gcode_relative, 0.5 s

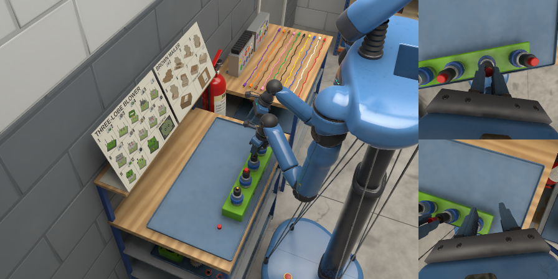R 463 -162 228, 38 19 -90, 46 -89 0, 47. L 385 -15 195, 23 -9 -97, -35 -94 0, 19. Base. Camera 41 1214 1557, 30 -63 -71, -91 -41 -2

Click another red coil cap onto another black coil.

T2 G91 G1 X0.0 Y0.0 Z-12.2 A0.0 B0.0 C0.0 S0.0
